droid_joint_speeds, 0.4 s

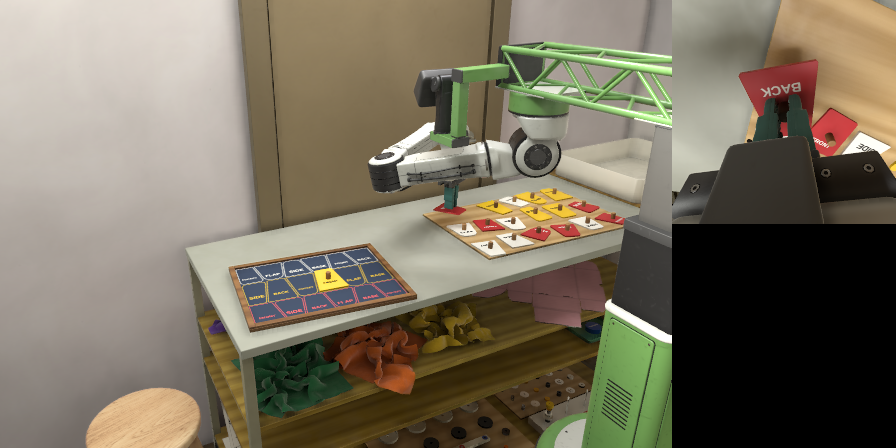R joints -57 78 89 121 -80 -96 -89, 686 -19 79, 1 0 -100, 44 -90 1, 12. Torso joints 366. Base. Camera -736 1030 762, 84 -38 -39, -42 -91 -3

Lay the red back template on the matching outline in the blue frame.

[-0.65, -0.04, 0.02, 0.21, 0.01, -0.03, -0.37, 1.00, -0.001, 0.000, 0.000, 0.000]
